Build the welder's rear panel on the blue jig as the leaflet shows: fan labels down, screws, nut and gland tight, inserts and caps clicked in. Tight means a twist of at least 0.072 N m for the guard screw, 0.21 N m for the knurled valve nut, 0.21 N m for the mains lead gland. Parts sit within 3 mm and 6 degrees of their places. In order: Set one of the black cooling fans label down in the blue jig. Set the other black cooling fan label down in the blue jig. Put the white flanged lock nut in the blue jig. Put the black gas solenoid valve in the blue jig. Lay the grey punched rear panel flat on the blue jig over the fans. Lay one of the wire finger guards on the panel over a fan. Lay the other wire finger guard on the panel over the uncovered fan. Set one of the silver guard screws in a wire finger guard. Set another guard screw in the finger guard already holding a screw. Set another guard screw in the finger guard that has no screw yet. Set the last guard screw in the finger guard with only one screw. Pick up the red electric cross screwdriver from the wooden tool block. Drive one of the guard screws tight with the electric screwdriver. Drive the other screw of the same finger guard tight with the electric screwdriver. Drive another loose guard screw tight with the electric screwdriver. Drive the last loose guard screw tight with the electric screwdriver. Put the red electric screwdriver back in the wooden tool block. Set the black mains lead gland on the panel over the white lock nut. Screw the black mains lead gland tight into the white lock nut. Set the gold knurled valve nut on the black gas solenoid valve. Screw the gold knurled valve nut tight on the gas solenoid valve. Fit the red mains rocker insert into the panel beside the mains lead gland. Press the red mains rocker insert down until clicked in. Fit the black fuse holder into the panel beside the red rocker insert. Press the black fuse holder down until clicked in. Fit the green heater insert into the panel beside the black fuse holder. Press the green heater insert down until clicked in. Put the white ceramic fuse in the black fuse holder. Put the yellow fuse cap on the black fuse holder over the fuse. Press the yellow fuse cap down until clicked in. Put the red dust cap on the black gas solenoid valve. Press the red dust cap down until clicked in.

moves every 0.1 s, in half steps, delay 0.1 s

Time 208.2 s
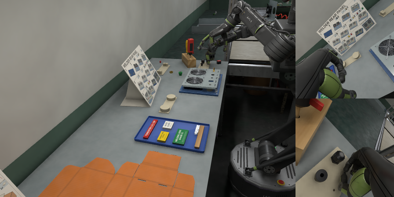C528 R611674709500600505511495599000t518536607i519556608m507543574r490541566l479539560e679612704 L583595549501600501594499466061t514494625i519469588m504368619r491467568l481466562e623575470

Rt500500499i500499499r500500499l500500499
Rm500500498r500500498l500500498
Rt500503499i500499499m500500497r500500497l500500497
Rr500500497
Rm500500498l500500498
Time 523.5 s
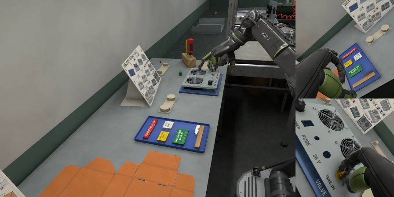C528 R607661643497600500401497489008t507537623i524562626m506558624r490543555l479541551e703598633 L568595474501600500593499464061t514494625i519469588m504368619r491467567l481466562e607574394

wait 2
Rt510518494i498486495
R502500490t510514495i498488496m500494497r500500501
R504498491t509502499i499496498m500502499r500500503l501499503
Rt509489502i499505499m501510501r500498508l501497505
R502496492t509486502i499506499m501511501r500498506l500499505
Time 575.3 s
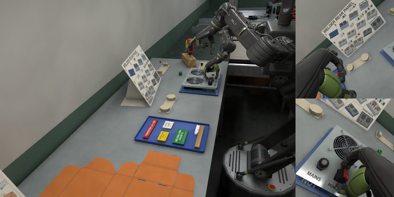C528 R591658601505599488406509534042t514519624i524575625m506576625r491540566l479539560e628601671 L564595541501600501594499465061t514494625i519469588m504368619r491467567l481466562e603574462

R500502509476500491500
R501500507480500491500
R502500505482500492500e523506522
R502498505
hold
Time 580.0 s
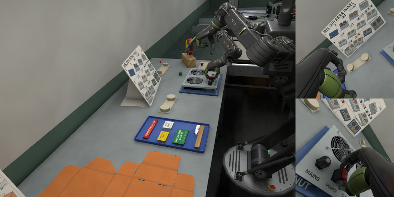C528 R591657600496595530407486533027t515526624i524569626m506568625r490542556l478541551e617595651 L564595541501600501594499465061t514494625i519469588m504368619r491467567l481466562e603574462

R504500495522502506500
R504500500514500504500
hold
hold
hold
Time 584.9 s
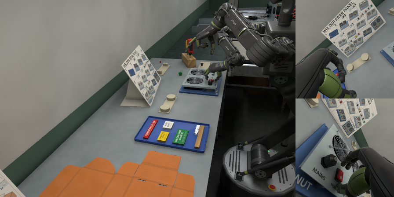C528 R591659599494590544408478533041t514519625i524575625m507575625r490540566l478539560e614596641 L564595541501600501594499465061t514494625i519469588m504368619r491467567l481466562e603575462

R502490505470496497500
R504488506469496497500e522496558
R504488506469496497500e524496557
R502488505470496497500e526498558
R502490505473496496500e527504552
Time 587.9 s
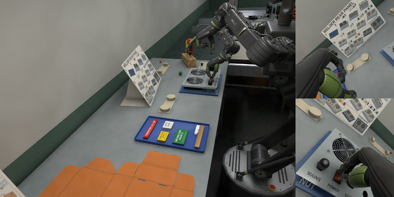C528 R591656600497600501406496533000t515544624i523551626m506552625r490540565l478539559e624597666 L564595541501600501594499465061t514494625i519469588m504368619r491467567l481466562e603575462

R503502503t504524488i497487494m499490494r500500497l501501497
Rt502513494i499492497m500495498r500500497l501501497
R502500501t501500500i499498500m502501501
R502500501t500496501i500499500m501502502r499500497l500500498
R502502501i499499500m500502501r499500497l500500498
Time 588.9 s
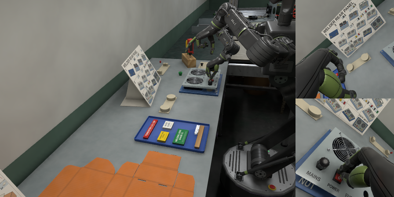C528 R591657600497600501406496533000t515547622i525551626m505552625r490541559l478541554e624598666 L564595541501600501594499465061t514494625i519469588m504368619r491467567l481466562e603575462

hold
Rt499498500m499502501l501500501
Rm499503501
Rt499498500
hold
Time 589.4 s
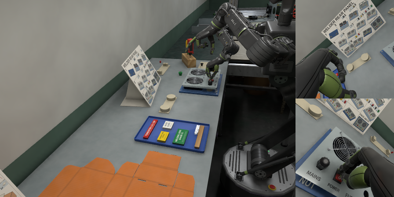C528 R591658600498600501406498533000t514546622i525550626m504553625r490541560l479540555e624598666 L564595541501600501594499465061t514494625i519469588m504368619r491467567l481466562e603575462

hold
R501498503m501499500
Rt501500500
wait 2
R504500502t501501500
R504504502i499499500
R502506501m500499499
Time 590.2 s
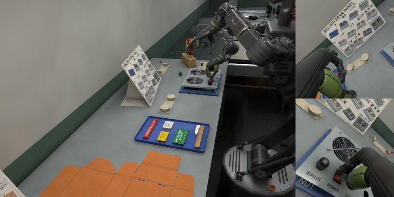C528 R591658600498600501406498533000t514545622i525550626m505554626r490541560l479540555e624598666 L564595541501600501594499465061t514494625i519469588m504368619r491467567l481466562e603575462

R502504501
Rt501501500m500499500
hold
R504504502500500500500
hold
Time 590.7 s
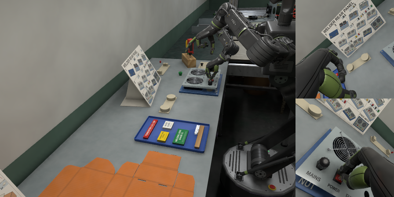C528 R591658600498600501406497534000t514545622i525550626m505553625r490541560l479540555e624598666 L564595541501600501594500465061t514494625i519469588m504368619r491467567l481466562e603575462

hold
hold
R504508500
R504514500
R504516500m501499500
R506518501t502509497i499497498m500496498
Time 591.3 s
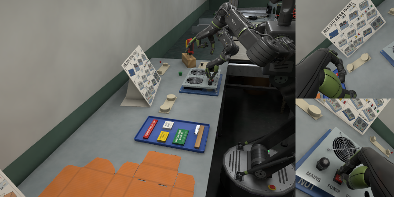C528 R590658600497600501406496534000t514545622i524549625m505553625r490541560l479540555e624599666 L565595541501600501594500465061t514494625i519469588m504368619r491467567l481466562e603575462

R506522501t504525488i496489494m500488493
R504524500t507539476i494481489m499481488r500501499l500500499
R503526503t508540474i494482489m499481488r500501498l500500498
Rt508537476r500501497
Ri495484490l500501498
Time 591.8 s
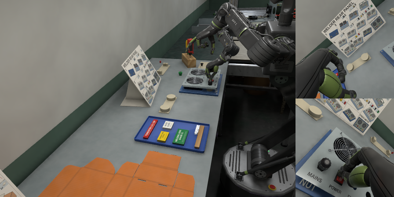C528 R590659600496600501406496533000t514551621i522545623m506551623r490542559l479540554e624599666 L565595541501600501594500465061t514494625i519469588m504368619r491467567l481466562e603575462

Rr499501498l500501498
R508518506t507535476i495484491r499501498
R507514503
R507508503m498481489
R506502505t506532478i496485492m498483490r500501499l500501499 L501498503
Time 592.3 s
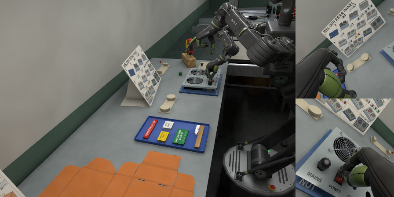C528 R590659600497600501406497534000t515552621i523545623m506552624r490543556l478541551e624599666 L565595541501600501594500465061t514494625i519469588m504368619r491467567l481466562e603575462

Rt504525484i497489495m498486493r500501498l500501498
R505502504t502518490i499492497m498490496r500501498
Rt502510494i502495499m497494498r500501498l500501498
Rt502501498i504499500m497498499r500501498
Rt500493501i501504502m501502502r500501499
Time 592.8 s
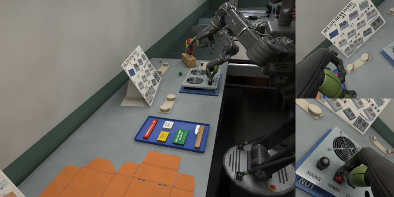C528 R591659600497600501406497534000t514552620i525546624m503552624r490544554l478543549e625599666 L564595541501600501594499465061t514494625i519469588m504368619r491467567l481466562e603575462

Rt499495501r500499502l501499502
R504502502t499496501i502504501m500502502r500499504l501498504
R504490500t499492501i502506502m499505502e498488499
R503470499t499481503i504515504m500514503r500498506l501498505e498478499
R502440501t499471502i503524504m500521502r500496506l500499504e499464502
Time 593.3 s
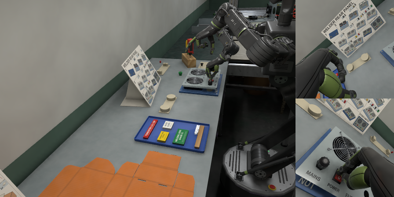C528 R591657600498600501406497534000t513546621i526549625m503555626r490543557l478541552e624598666 L564595541501600501594499465061t514494625i519469588m504368619r491467567l481466562e603575462

R503416503t500476501i501523502m501519500r500498507l500499503e504452502
R504400506502502501500i499512499m501512499e506440507
R504392511t501494501i499512499m501504499r500501503l500500502e510440507
R503406532500508500500t501499501i498508498m501501499e523446522
R506428564500514500500i498503498m501499499
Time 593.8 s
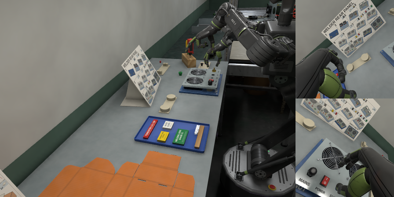C528 R591633602497600501406497535042t514518623i527574628m505576627r490540565l478540557e626585668 L564595541501600501594500465061t514494625i519469588m504368619r491467567l481466562e603574462

R509456590500520500500l501500501
R510480603500524500500
R510494608500526500500l500500501
R510498608502526501500i499500500l500499501e566508557
R511498606502526501500t501501501i499500499m501499500e571502552
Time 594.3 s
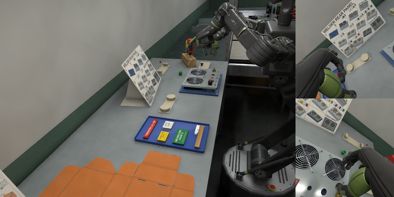C528 R593625627498600501416497553041t514519624i525575626m506575626r490540566l478540558e640581683 L564595541501600501594499465061t514494625i519469588m504368619r491467567l481466562e603575462

R510498608500526500500
R511498611501526498500l500500501
R510498608502526501500
R509498610502526501500
R510498608500526500500
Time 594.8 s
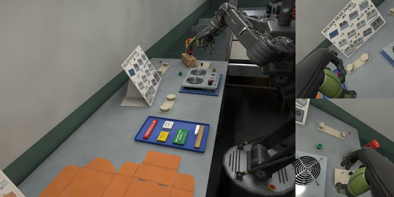C528 R596625656498600502431497572040t515520624i524575625m507574626r490540566l478539560e660584696 L564595541501600501594500465061t514494625i519469588m504368619r491467567l481466562e603575462

R510498608500526500500e562504519
R510498608502526501500
R510498608502526501500
R509504605500526500500
R508522594502522501500
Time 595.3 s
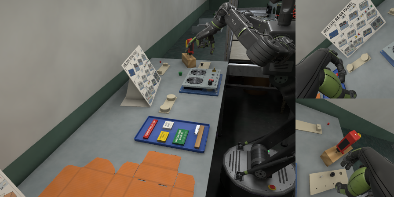C528 R598626686499600502450498587040t515520624i524575625m507574626r490540566l478539560e676586701 L564595541501600501594500465061t514494625i519469588m504368619r491467567l481466562e603575462

R506546573502518501500
R505568546502512501500
R503580521
R502588505500502500500e503518499
R501586498
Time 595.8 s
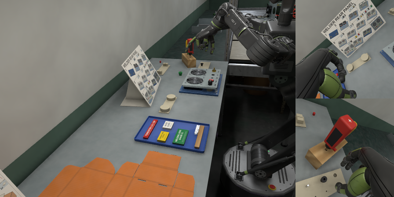C528 R599642700499600503460497592040t515520624i524575625m507574626r490540566l478539560e682592702 L564595541501600501594499465061t514494625i519469588m504368619r491467567l481466562e603575462

R502570496
R502552496
R501528498
R503510499
hold
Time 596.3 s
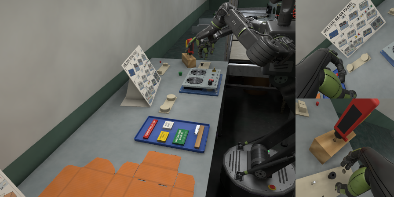C528 R599657700499600503461497592040t515520624i524575625m507574626r490540566l478539560e680597702 L564595541501600501594499465061t514494625i519469588m504368619r491467567l481466562e603575462

hold
hold
hold
R501498498
R502496496
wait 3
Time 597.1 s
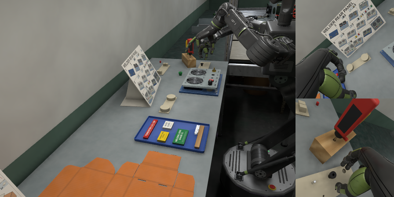C528 R599657700499600503461497592040t515520624i524575625m507574626r490540566l478539560e680597702 L564595541501600501594499465061t514494625i519469588m504368619r491467567l481466562e603575462

R494512504
R486526507499498502500
R489536506
R495542502
R498538499
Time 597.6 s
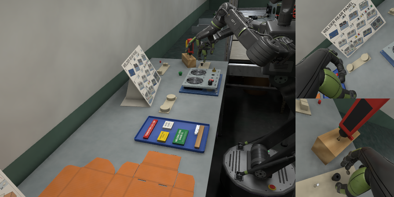C528 R597663701499600503460497592040t515520624i524575625m507574626r490540566l478539560e679598702 L564595541501600501594499465061t514494625i519469588m504368619r491467567l481466562e603575462

R501528498
R503516499
hold
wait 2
Rt500505500i500495500m500494500
hold
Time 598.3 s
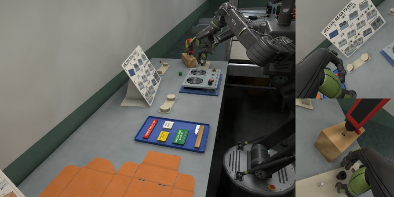C528 R597668701499600503460497592040t515520624i524575625m507574626r490540566l478539560e678601701 L564595541501600501594499465061t514494625i519469588m504368619r491467567l481466562e603575462

Rt500505500i500495500m500494500
Rt500505500i500495500m500494500
Rt500504500i500495500m500494500
Rt500504500i500495500m500494500
Rt500505500i500495500m500494500
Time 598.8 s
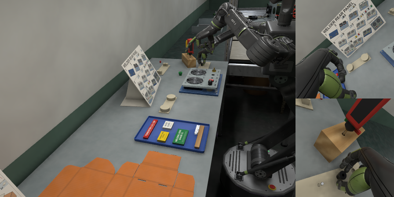C528 R597668701499600503460497592024t515527625i524567625m507565626r490540566l478539560e678601701 L564595541501600501594499465061t514494625i519469588m504368619r491467567l481466562e603575462

Rt500505500i500495500m500494500
Rt500500499i500495500m500498499
Rt500499499i500495500
Ri500495500
R501498498t500504499i499499499m500498499
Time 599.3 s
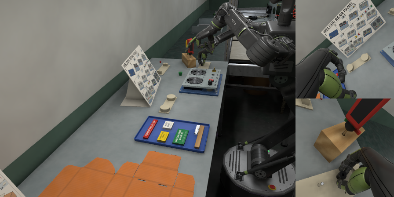C528 R597668701499600503460497592017t515528624i524560626m507560626r490540566l478539560e678601701 L564595541501600501594499465061t514494625i519469588m504368619r491467567l481466562e603575462

Rt501511498i499498499m499495499r500500499l501500498
Rt501513497i499497498m499494498r500500497
Rl501500497
Ri499495498r500500497
Rr500500497l501500498
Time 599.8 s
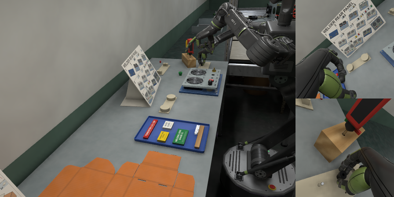C528 R597668701499600503460497592014t515530624i524559625m506559625r490540564l479539558e677601701 L564595541501600501594499465061t514494625i519469588m504368619r491467567l481466562e603575462

Rm500494497r500500497l501500498
Rr500500497l500500498
R502488501t500512497r500500497l500500498
R502470501i499494499l500500498
R503458499r500501498l500501498
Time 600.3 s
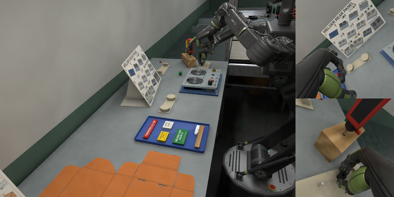C528 R597668701499600503460497592014t515530624i524559625m506559625r490540559l479539554e678601701 L564595541501600501594499465061t514494625i519469588m504368619r491467567l481466562e603575462

R501456498
R503468499
R500484500i499495498r499501499l500501499e496486500
Rt501513497m500493498e494490499
Ri499494498r499501499l500501499 Le503494499
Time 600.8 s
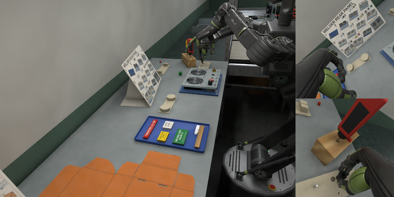C528 R597660701499600503460497592014t515530624i524559626m506559625r490541557l479541552e679598702 L564595541501600501594499465061t514494625i519469588m504368619r491467567l481466562e603575462

Rm500493497r500501499
hold
R503498499t501514496r500501499
R503486499
R502468496t501515496
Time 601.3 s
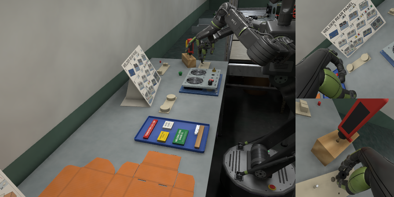C528 R597660701499600503460497592014t515530624i524559625m507559625r490542556l478542551e678597702 L564595541501600501594500465061t514494625i519469588m504368619r491467567l481466562e604574462

R501452483500496500500
R502442457500490500500
R501446430500482500500
R501468406502476501500
R500488394502474501500
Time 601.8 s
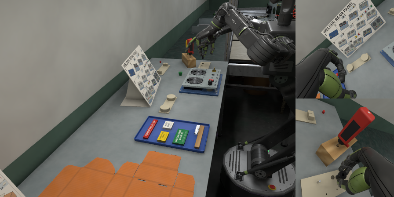C528 R597648693498600502454497589014t515530624i524559626m507559625r490543556l478542551e678594702 L565595541501600500594499465061t514494625i519469588m504368619r491467567l481466562e604574462

R501498393501472498500
R501498393501472498500
R502498391500472500500e445500486
R502500391500472500500e438498481
R502498391499472502500e435498475
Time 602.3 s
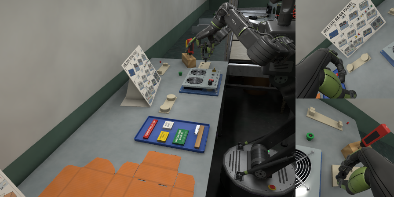C528 R596647664497600504433496574014t515530624i524559626m507559625r490543556l478542551e667594699 L564595541501600500594499465061t514494625i519469588m504368619r491467567l481466562e604574462

R501498393499472502500e430500470
R501498393502472501500e426502464
R503500393502472501500e423502456
R503498393500472500500e424500450
R502502400500474500500
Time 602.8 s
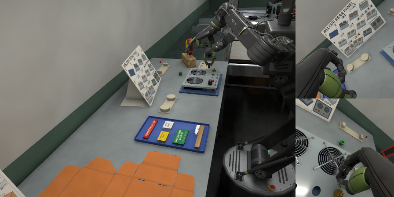C528 R595647635495600504416494554014t515530624i524559626m507559625r490543556l478542551e648594690 L564595541501600500594499465061t514494625i519469588m504368619r491467567l481466562e604574462

R500512408499476502500
R501522430499482502500
R503528460500490500500
R504524486
R503510497497498501500t502514496m499492496
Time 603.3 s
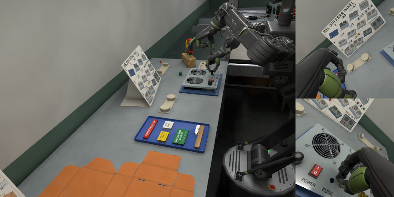C528 R595652614495600504408494538014t515530624i524559626m507559625r490543556l478542551e633598677 L564595541501600501594499465061t514494625i519469588m504368619r491467567l481466562e604574462

hold
hold
R502498501
hold
hold
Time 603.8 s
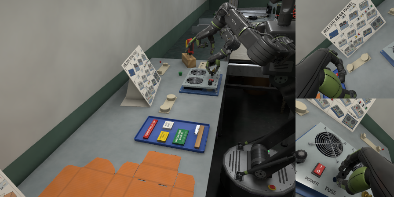C528 R595653613494600503407494537014t516530625i524559626m506558625r490543556l478542551e633599677 L564595541501600501594500465061t514494625i519469588m504368619r491467567l481466562e604574462

R503500503
hold
hold
hold
R504502502
R504508502
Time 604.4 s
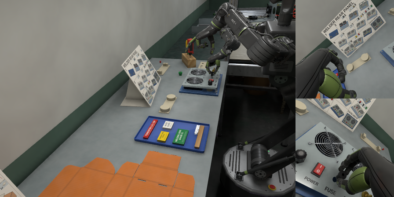C528 R595653613494600503407494537014t516530625i524559626m506558625r490543556l478542551e633599678 L564595541501600501594499465061t514494625i519469588m504368619r491467567l481466562e604574462

R505510502
R505508502502500501500t500514495i498493497m500493497
R504504502
hold
hold
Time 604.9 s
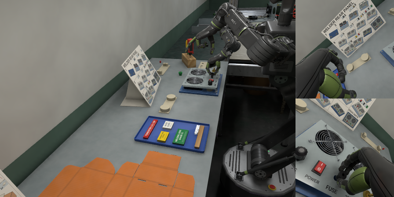C528 R595656614494600504407493537014t515530624i523559625m506558625r490543556l478542551e633601677 L564595541501600501594499465061t514494625i519469588m504368619r491467567l481466562e604574462

hold
hold
R504496500497500501500e500490500
R504498500e501492503
R504500502
hold
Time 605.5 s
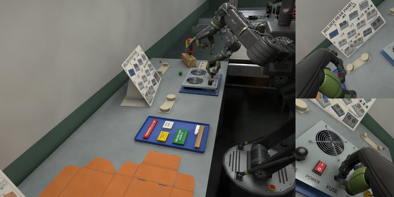C528 R595656613494600503407493537014t515530624i523559625m506558625r490543556l478542551e633600678 L564595541501600501594499465061t514494625i519469588m504368619r491467567l481466562e604574462

hold
hold
R502500501
R502504501
R502506501
R502504501501502498500
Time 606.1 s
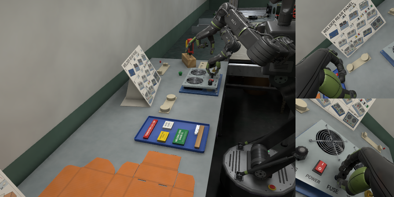C528 R595657613494600503407493537014t515530624i523559625m506558625r490543556l478542551e634600678 L564595541501600501594499465061t514494625i519469588m504368619r491467567l481466562e604574462

R502502501
R502500501502500501500
hold
hold
R503504503
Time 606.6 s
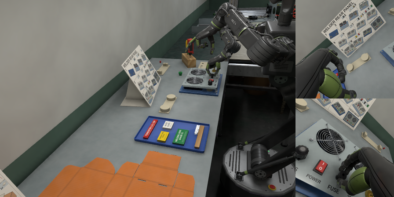C528 R595658613494600504407493537014t515530624i523559625m506558625r490543556l478542551e633601677 L564595541501600501594499465061t514494625i519469588m504368619r491467567l481466562e604574462

R504512502
R502516501t500514496i499494498
R502512501
R502508501
hold
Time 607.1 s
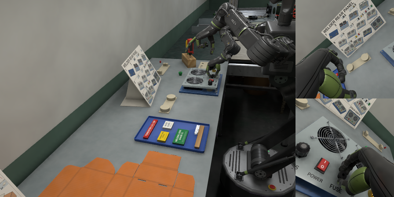C528 R595661613494600504407493537014t515530624i523559625m506558625r490543556l478542551e633603677 L564595541501600501594499465061t514494625i519469588m504368619r491467567l481466562e604574462

Rt500507499i500496499m500497499
hold
Rt501504499i500497499m500499500
Rt501501499i499500499m500501500
Rt501499500i499502500m500503500r500500501
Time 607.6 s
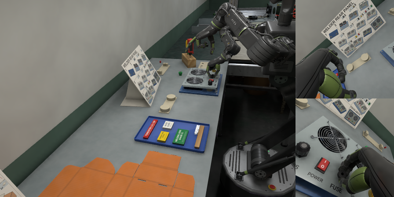C528 R595661613494600504407493537007t513534623i524558625m506555624r490543556l478542551e633603677 L564595541501600501594499465061t514494625i519469588m504368619r491467567l481466562e604574462

Rt501497500i500504500m500505500
Rt501496500i500505500m500506501
hold
R504498502i500503500m500505500r500499502l500499503
Rt501499501i500503501m500505501r500498504l500498504
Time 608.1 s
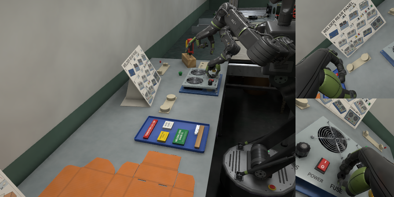C528 R595661613494600504407493537018t514529623i523564625m506561624r490543557l478542551e633603677 L564595541501600501594499465061t514494625i519469588m504368619r491467567l481466562e604574462

Rt501499501r500497504l501497504
Rt501499501m500503501r500499505l501499504
Rr500500505l501500504
R501492503t500499500
R501486503r500500502
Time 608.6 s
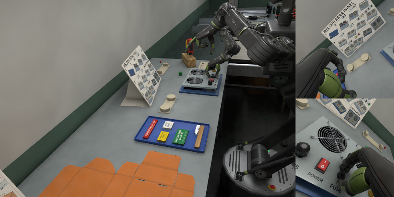C528 R595661613494600504407493537024t515528624i523566626m506566625r490540564l478539558e633603677 L564595541501600501594500465061t514494625i519469588m504368619r491467567l481466562e604574462

R502480501l500500501
R504482502r500500501
R504488502
hold
hold
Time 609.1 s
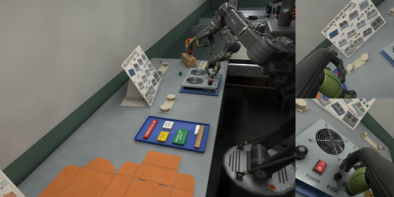C528 R595657614494600504407493537024t515527624i523566626m506567625r490540566l478539559e633601677 L564595541501600501594499465061t514494625i519469588m504368619r491467567l481466562e604574462

hold
Rt500504500i500494500m500495500
hold
Rt500504500i500494499m500495500
Rt500504500i500494499m500495500
Ri500495500m500495500
Rt500504500m500495500
